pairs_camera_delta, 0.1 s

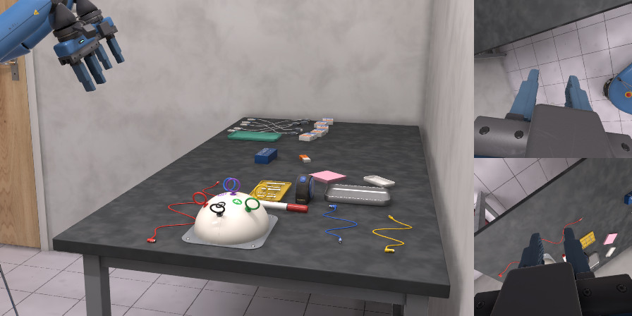R -356 -188 1412, 34 83 44, 47 -56 69, 30. L -366 -285 1678, 40 87 30, -61 49 -62, 38. Base. Camera 442, 0 -97 -24

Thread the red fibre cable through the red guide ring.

R: position x=+2 y=+1 z=+1 rotation rx=-0.1 ry=+0.0 rz=+0.1 | L: position x=+2 y=+1 z=+2 rotation rx=-0.1 ry=+0.0 rz=+0.1 | base forward=+17 left=+9 turn_left=-3.2
